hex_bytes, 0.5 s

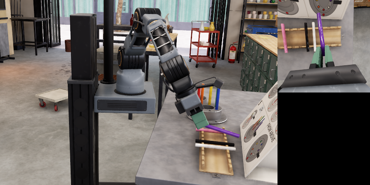R 208 357 912, 48 87 -12, -8 -9 -99, 11. Base. Camera 1330, 1 28 96, 100 -3 0

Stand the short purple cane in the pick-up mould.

9C344E6D581240F609FFF800800800
